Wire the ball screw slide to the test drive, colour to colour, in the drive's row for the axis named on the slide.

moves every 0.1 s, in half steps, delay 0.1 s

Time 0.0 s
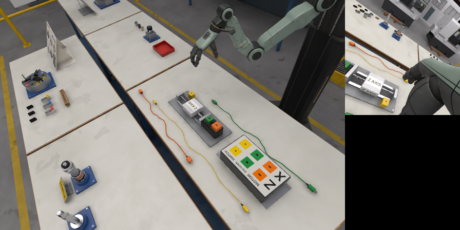C551 R521694505500600500408500462115t519487648i527625649m505626650r484626645e595707529

hold
B502500496
B507500487
B515500475
R496502502 B522499463
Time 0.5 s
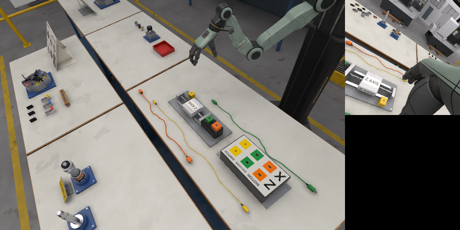C551 R518693508499600500407500464115t519487648i527625649m505626650r484626645e594707530

R493504503 B527499453
B530499448
R499500502 B532498444
B533498441
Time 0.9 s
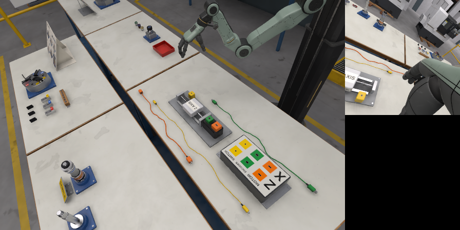C551 R501694531500600500402500478115t519487648i527625649m505626650r484626645e581707540

R501500503 B533498444
B530498450
R500500500 B526499456
B520499466
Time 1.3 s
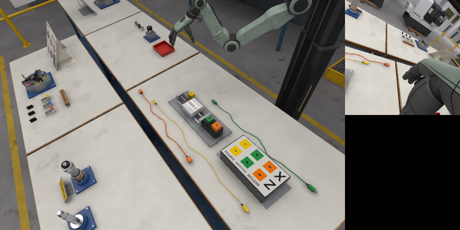C551 R487694560500600500400500495115t519487648i527625649m505626650r484626645e567707556

R505496497 B513499476
B506500488
R503498495
hold
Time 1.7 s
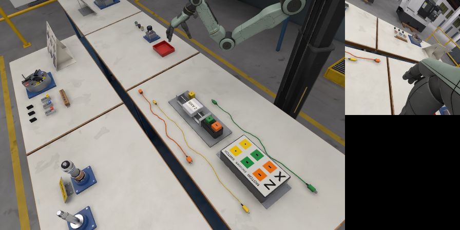C551 R484694571500600500400500501115t519487648i527625649m505626650r484626645e562707564

hold
hold
hold
hold
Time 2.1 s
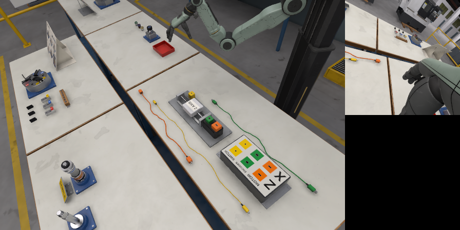C551 R484694570500600500400500501115t519487648i527625649m505626650r484626645e562707563

hold
hold
Ri499500500m500497500
Ri497500500m500477497r500485501
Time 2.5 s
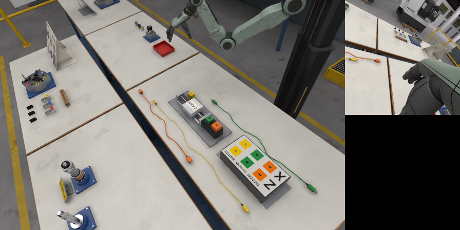C551 R484694570500600500400500501115t519487648i527625649m505626650r484626645e562707563

Ri495500500m501444479r500454492
Ri494500499m502435451r502428461
Rm502455447r503441441
Rm502483463r503471449
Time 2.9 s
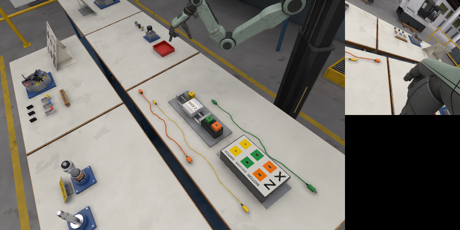C551 R484694570500600500400500501085t519487648i521622650m507560615r484562622e562707563

hold
Rm500499495r500499492
Rt500501500i499501500r500501494
R494504490t500504501i499497500m500500499r500501496
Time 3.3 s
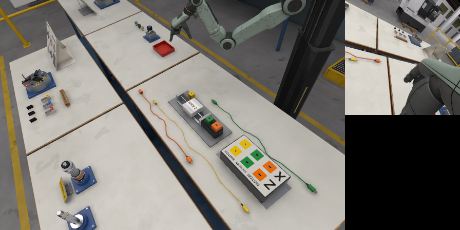C551 R484694570500600500400500501080t520487648i520620650m508552590r487547583e562707563

R484510480t500507501i499494500
R469518460502496500500t500509501i500491500
R451528439506492501500t500510501i500491500
R442536424511486505500t500511500i500490500
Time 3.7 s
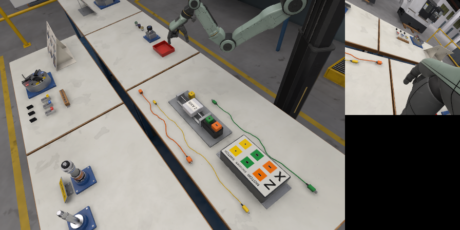C551 R479697564500600501400500499067t520496649i519612650m508552590r487548580e562707560

R440538418515478508500t500511500i500490500
R440538418517476508500t500510500i500489500
R440540418517476508500t500509500i500489500
R440542418518474511500t500510500i500489500
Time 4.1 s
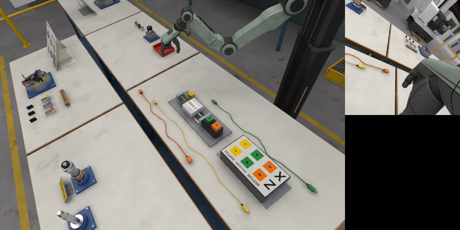C551 R465705546495599512401497483048t520509649i519599650m508552590r487548580e560707549

R439542419518474511500t500509500i500489500
R439544419516474510500t500509500i500494500
R439546419516474510500t500510500i500494500
R441548422518474511500t500510500
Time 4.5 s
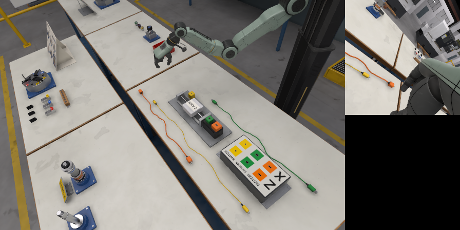C551 R451715528486596523407495463031t520520649i520588650m508552589r487548580e559705538

R443550422518472511500t500505499i501490498m500500499r500500499
R444554425518470511500t500499500i500498500m500500501
R447560428520470511500t500501500m500500501
R453566437520470511500t501509499i501493499m500500499
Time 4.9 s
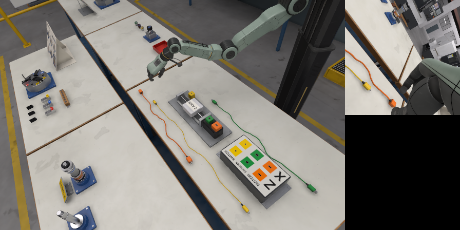C551 R438727512475591533417497444022t520526649i520582650m508552589r487548579e556700530

R463570448518472511500t500503500i500501500m500500499
R475562465512478509500m500501500r500500501
R487546485505488505500m500500501
R495524497
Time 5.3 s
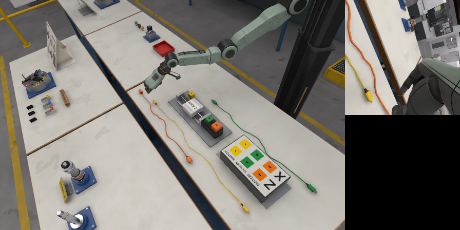C551 R430741502464585538429501430019t520529649i520583650m508553589r487548580e554694524

R498508500
hold
hold
hold
R500506502e502510500
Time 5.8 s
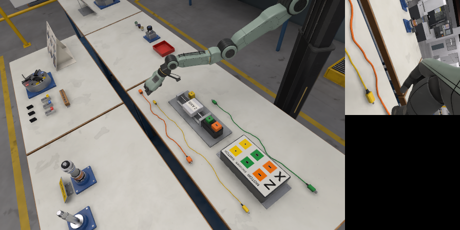C551 R430743502463585537429500429020t520529649i520583650m508552590r487548580e554693524

R501520502e502524500
R502536500e502536500
R500544500e500540500
R498542500e500540500
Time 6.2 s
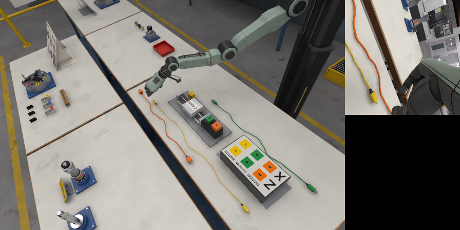C551 R430747502463585537429500429020t520529649i520583650m508552590r487548580e554698524

R498528500e500534500
R500510500
hold
hold
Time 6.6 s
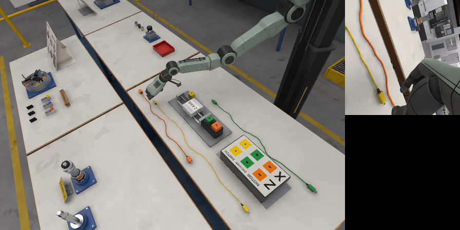C551 R430754502463585537429500429020t520529649i520583650m508552590r487548580e554705524

hold
hold
R500510498503500503500
R501518496508500508500
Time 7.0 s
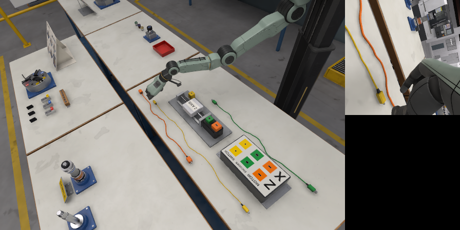C551 R430754502463585537429500429020t520529649i520583650m508552590r487548580e554705524

R502534492513500513500
R502546492517500516500
R504552493517500516500
R501546494515498514500
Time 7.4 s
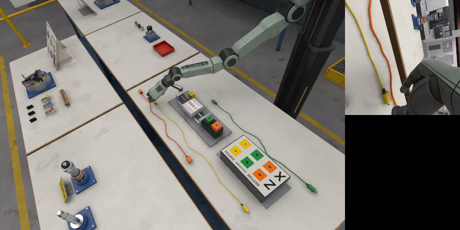C551 R430761501456578545429500429020t520529649i520583650m508552590r487548580e557709522

R501538496508498508500
R500524500
R500514500
R500508500
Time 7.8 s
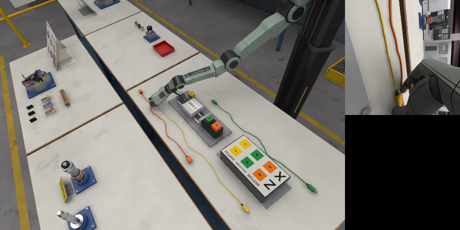C551 R430769500450571550430500429020t520529649i520583650m508552590r487548580e559711520

R500508502
R500508502
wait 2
Rt501505500i500497500
Rt501507500i501496500
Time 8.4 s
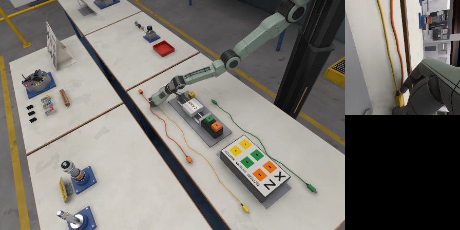C551 R430769500450571549430500429020t519528649i520583650m508552590r487548580e558711520

Ri501495500
R501508502t501506500i501495500
Rt501505500i501494500
Rt501505500i501494500
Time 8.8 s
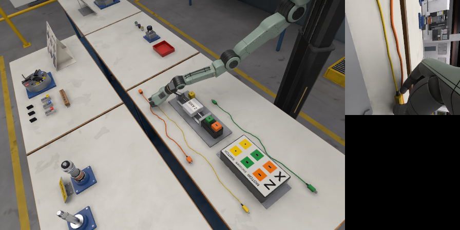C551 R430769500449571549430499429013t519535649i520581650m508552590r487548580e558711520

Rt501505500i501493500
Rt500505500i501492500
Rt500505499i501491499
Rt500505500i501490499
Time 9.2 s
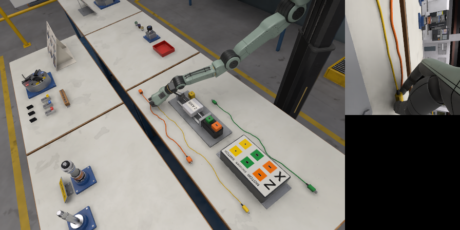C551 R429769500449571549430499429005t520540649i520577651m508552590r487548580e558711520

Rt500500499i501493499
Rt501507498i502488497m500500499r500500498
Rt502516494i504481493m500500496r500500496
Rt502522492i504476490
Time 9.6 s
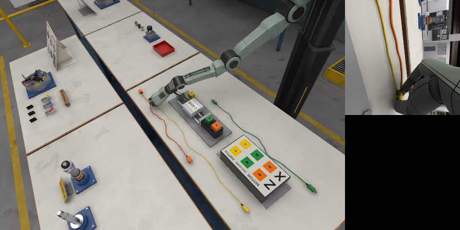C551 R429768500449571549430499429002t519542649i521573652m508552589r487548580e558711520

Ri504477491m500500496r500500496
Rt503521493m500500496r500500497
Rm500500496r500500497
Rm500500496r500500497
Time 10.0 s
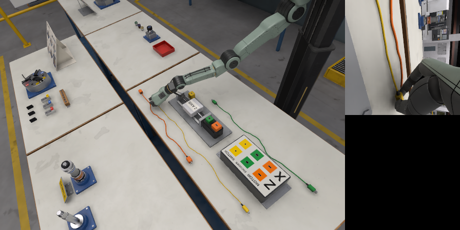C551 R429769500449571549430499429000t518543648i521572651m508553584r487548575e558711520

hold
R503502503m500500496r500501497
R503486503
R503458503497502495500m500500497r500501497
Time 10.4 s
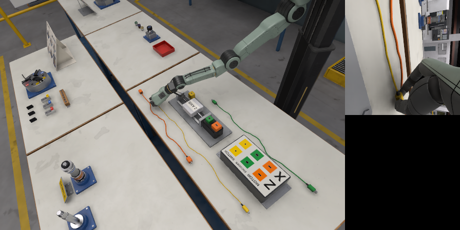C551 R430768500449571549430499429000t518543648i521572651m508553580r487549571e559711520

R508428502490502491500t504514496i503484495m500501497
R517418504483502486500t504512496i502486496r500501498
R530422505476504480500t504515495i502484495r500502499
R536430505471504476500t503518494i502482494
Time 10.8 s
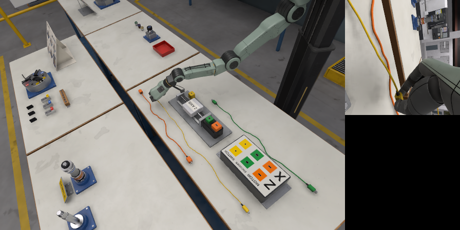C551 R432756501455577544429499430001t519542649i522572651m508554576r487550568e560713522

R542436504471504476500t503520493i503480493
R548442505471504475500t504522492i504478492
R550450506469504474500
R552454506469504474500i504479492
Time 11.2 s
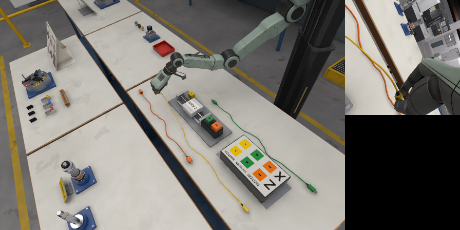C551 R442742501470592527427496432001t519542648i521571651m508554576r487551568e559714527

R554462505469504474500
R554470507469504474500
R556474505469504474500
R556480505469504474500
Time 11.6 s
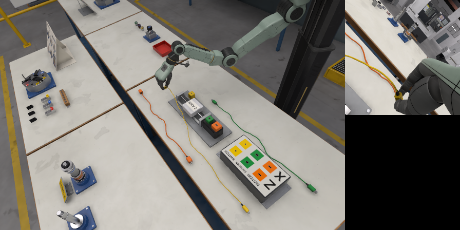C551 R455734501488599505424494435001t519543648i522571651m508554576r487551568e558715533

R556488507469504474500
R556494507469504474500
R554500507469504474500
R554508505469504474500
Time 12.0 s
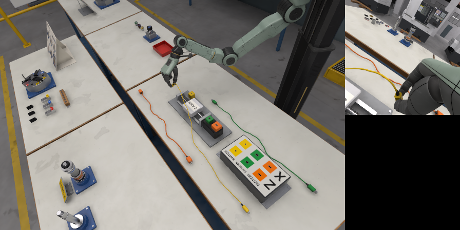C551 R468730501505598482421493439001t519543648i522571651m508554576r487551568e561719539

R552514506469504474500
R548524505469502474500
R546532505469502474500
R540540505471504475500t505521492
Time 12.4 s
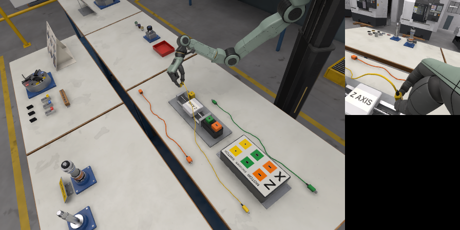C551 R480733501522589460418495443001t519543648i522571651m508554576r487551568e566725545

R532548506473504477500t505518494i502482494r500500499
R523548506478502482500t504512496i500488496
R512542501486502488500t504510497i500490497
R504530501i501490497
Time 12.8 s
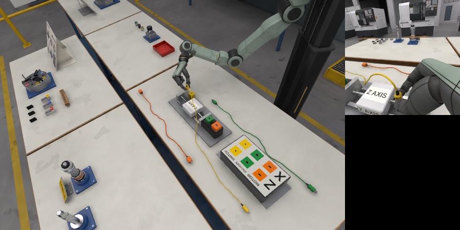C551 R488742502535574443416497446001t520542648i522572651m508554576r487551567e573731549

R502514500498500500500
Rt501511497
hold
hold
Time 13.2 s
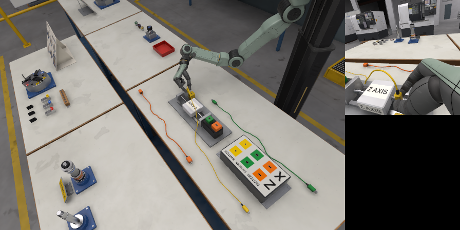C551 R489746502536572441416497446002t522542649i521572651m508554576r487551567e574733549

R513500507500500502500
R523504516501500506500
R524512518500500508500
R521518515499500506500
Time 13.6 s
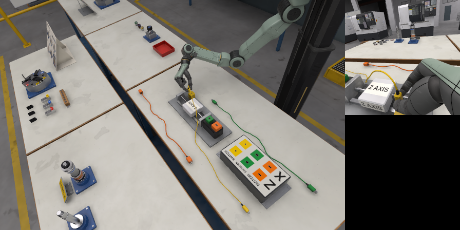C551 R491746503534573441416496446002t522542649i521572651m508554576r487551567e577735550

R512518509
R503514503
R500512500
R502510500
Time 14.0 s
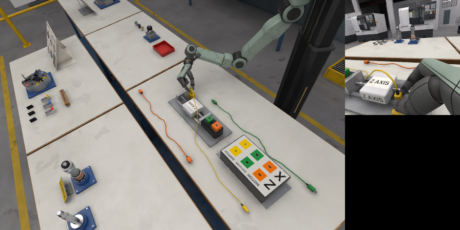C551 R494750506532574440416493447002t522542649i521572651m508554576r487551567e581738551

R502510500
R500510500
R502512500500500502500t500512496i501489496
R502514500t500514496i502486496
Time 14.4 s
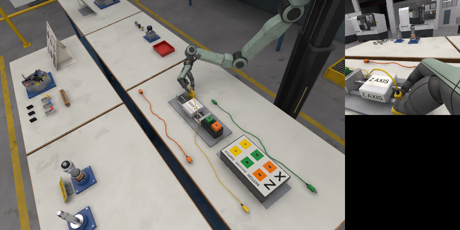C551 R494752506532573440416493446002t522542649i521572651m508554576r487551567e581738551

R502514499t500516495i503484495
Rt500517494i503482494
Rt499518494i503479493
Rt500520493i504477492
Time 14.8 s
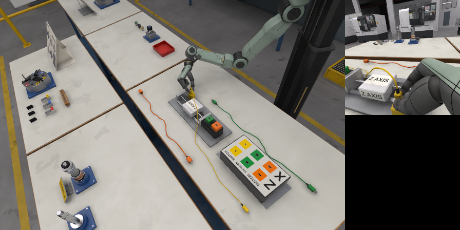C551 R494753506531574440416492447001t523544648i522573651m508554576r487551567e582739551

R500508498
R502512499t500528488i505469487m500500501r500500501
R502518499500500502500t503541479i507457477
R503520497i506456476
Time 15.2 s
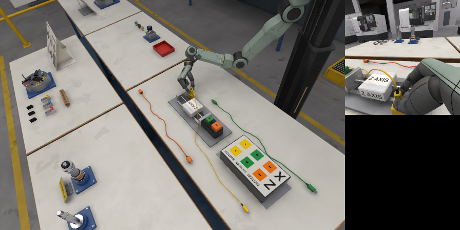C551 R494753506531574440416492447000t523544648i524572651m508554576r487551567e582739551

R503520497
Rm500500499
hold
hold
R499508496t503538481i508458478r500500499
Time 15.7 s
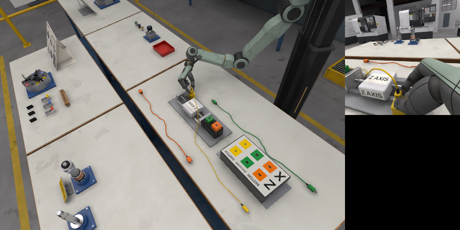C551 R494754506530573439416490447000t522545648i522572651m508554576r487551568e583739551

R499504498503500497500t501532485i506463482
R497500497t501529487i505467485
R497496497503500497500t501526489i505470487
Rt501525490i504472488
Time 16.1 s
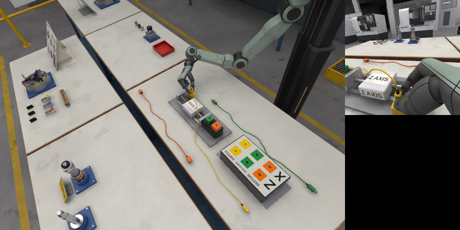C551 R494754506531574440416492447000t521544648i523572651m508554575r487551567e582739551

R499496498t501523491i503474489
Rt501523492i503475490
Rt501522492i503476491
R498500500t503527489i505472488m500500501r500500501
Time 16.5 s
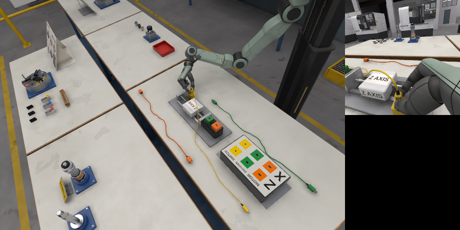C551 R494753506532574440416493447001t520543648i521571651m508554575r487551567e582739551

R500516500497500505500t505540480i508460479
R504532499496500509500t506542478i509458477
R505532497t504542478
Rt504540480i508456476
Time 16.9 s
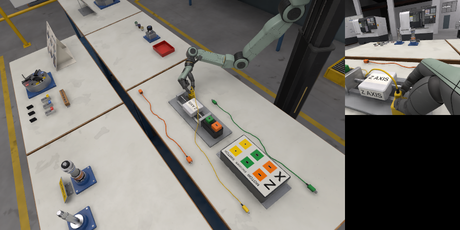C551 R495754506528574439416488447000t522545647i522572651m508554576r487551568e583739551

hold
hold
R499520496503500495500t502534484i507461481m500501499r500500499
R497510495506500491500t501530487i506465484
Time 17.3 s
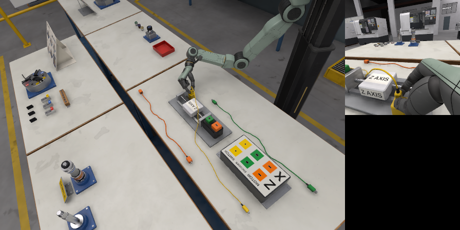C551 R495754506529573438417487446000t522545648i522572651m508554576r487551568e584740551

R497502497t501527489i505468486
R497494497503500495500t502525490i505471488
Rt502524491i504473489
R498496500t503524491i505475490
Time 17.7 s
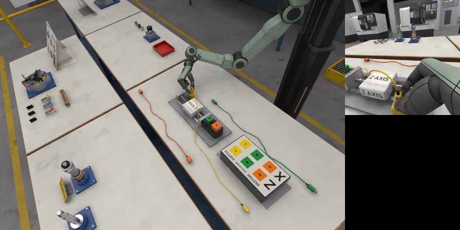C551 R494753506532574441416493446001t520543648i521571650m508555575r487551567e582739551

Rt503523492i504476491
Ri503477491
Rt503522492
hold
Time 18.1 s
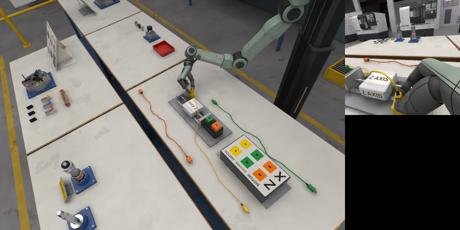C551 R494753506532574441416493446001t520542649i522571651m508555575r487551567e581738551

Ri502478491
hold
Ri502479492
Rt504522492
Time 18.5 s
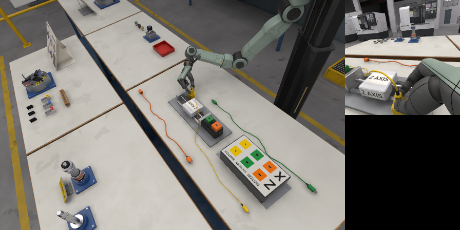C551 R494753506532574441416493446001t520542648i521571651m508555575r487551567e581738551

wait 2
R500500500t502512496i501488496
Rt500501500i500499500
Rt500499500i500501500
R498500501
R496490507t500500499i500500499
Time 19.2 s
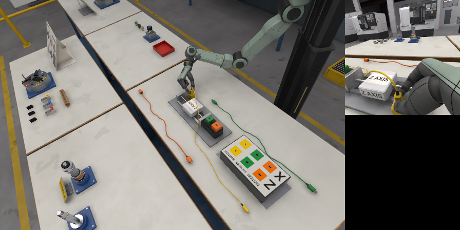C551 R494753506532574441416493446004t520540649i522573651m508555575r487551567e581738551

R492476517t500500499i500501500
R484456531t500496500i500504500
R480438540t500492500i499508499m500499506r500498505
R484422531i498507499m500497509r500498506
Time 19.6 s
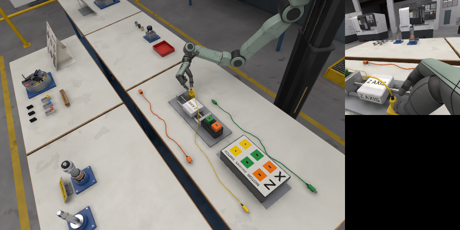C551 R491746511532574441416493446008t520538648i522575651m508554575r487551567e578736553

R490408514t499495500m500499510r500499506
R498402500i499501500m499500508r500499507
R506404491r500499506
R510410486500500500500i500499500r500499505
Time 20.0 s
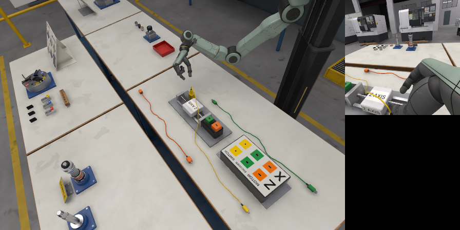C551 R490726513532574441416493446016t519532648i520581650m508553587r487549576e571729555

R508420485m500500502
R505442487
R504464491
R503484495
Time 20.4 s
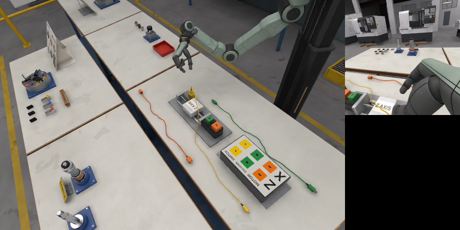C551 R492710510532574441416493446016t519531648i520581650m508552589r487548579e566724555

R500496498
hold
hold
B499500501
B494500506
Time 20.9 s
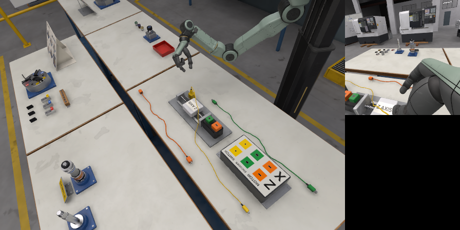C551 R492709510532574441416493446016t519531648i520581650m508552590r487548579e565723555

B485500517
B474499530
B464499541
R507496496 B457498548
